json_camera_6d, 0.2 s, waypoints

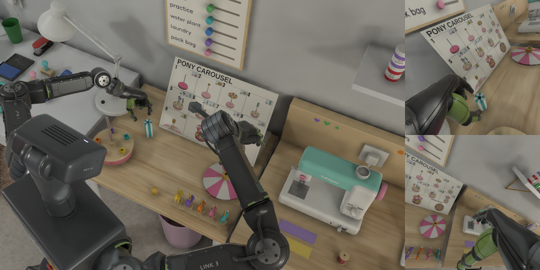R 96 40 1209, -3 62 78, 72 -53 45, 96, tips 15 -12 123, 21 106 124, 4 106 125, -13 107 122, -28 104 102. L -232 -76 1657, 16 82 54, -86 39 -34, 28, tips 15 -17 125, 15 -77 125, 7 -44 74, -10 -40 66, -21 -39 59. Base. Camera 1329, 3 -62 -78
{"right": {"position": [0.096, 0.040, 1.209], "rotation": [-0.690, -0.578, 0.436, 0.723, -0.527, 0.447], "gripper": 0.096, "thumb": [0.015, -0.012, 0.123], "index": [0.021, 0.106, 0.124], "middle": [0.004, 0.106, 0.125], "ring": [-0.013, 0.107, 0.122], "little": [-0.028, 0.104, 0.102]}, "left": {"position": [-0.232, -0.076, 1.657], "rotation": [0.491, 0.410, -0.769, -0.856, 0.390, -0.339], "gripper": 0.028, "thumb": [0.015, -0.017, 0.125], "index": [0.015, -0.077, 0.125], "middle": [0.007, -0.044, 0.074], "ring": [-0.010, -0.040, 0.066], "little": [-0.021, -0.039, 0.059]}, "base": [0.000, 0.000, 0.000]}

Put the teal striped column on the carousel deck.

{"right": {"position": [0.096, 0.040, 1.209], "rotation": [-0.690, -0.578, 0.435, 0.723, -0.527, 0.447], "gripper": 0.096, "thumb": [0.015, -0.012, 0.123], "index": [0.021, 0.106, 0.124], "middle": [0.004, 0.106, 0.125], "ring": [-0.013, 0.107, 0.122], "little": [-0.028, 0.104, 0.102]}, "left": {"position": [-0.217, -0.064, 1.667], "rotation": [0.492, 0.410, -0.768, -0.855, 0.392, -0.339], "gripper": 0.028, "thumb": [0.015, -0.017, 0.125], "index": [0.015, -0.076, 0.125], "middle": [0.007, -0.044, 0.074], "ring": [-0.010, -0.040, 0.066], "little": [-0.021, -0.040, 0.058]}, "base": [0.000, 0.000, 0.000]}
